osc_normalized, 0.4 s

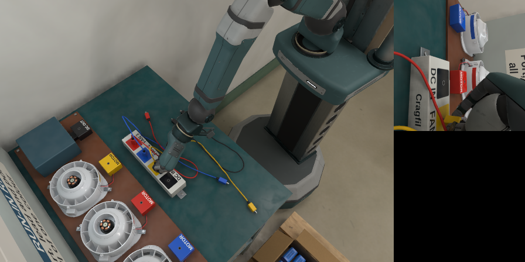R 671 14 60, 39 -44 -81, 76 65 1, 1, tips 15 36 124, 16 58 125, 7 45 62. Camera 793 427 914, -29 -44 -85, -83 56 -1

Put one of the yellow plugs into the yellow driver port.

[-0.021, -0.016, -0.070, -0.015, 0.022, 0.008, 1.00, 0.000, 0.000, 0.000, 0.000, 0.000, 0.000, 0.000, 0.000, 0.000]
